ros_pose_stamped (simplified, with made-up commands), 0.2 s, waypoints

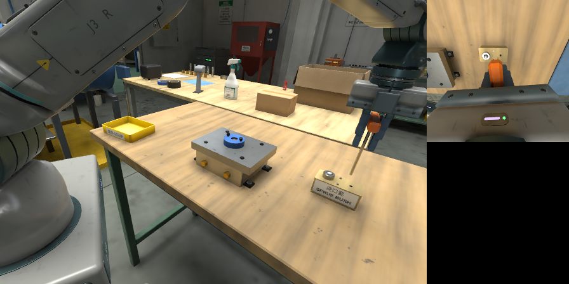R 687 -164 156, -1 1 -100, 46 -89 -1, 17. Base. Camera 216 -352 342, 43 78 -46, 88 -47 4
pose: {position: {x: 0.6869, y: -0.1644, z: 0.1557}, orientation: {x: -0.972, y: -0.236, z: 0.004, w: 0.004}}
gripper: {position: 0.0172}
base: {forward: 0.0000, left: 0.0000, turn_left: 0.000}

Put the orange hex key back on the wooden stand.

pose: {position: {x: 0.6926, y: -0.1719, z: 0.1536}, orientation: {x: -0.982, y: -0.189, z: 0.001, w: 0.001}}
gripper: {position: 0.0000}
base: {forward: -0.0003, left: 0.0000, turn_left: 0.000}
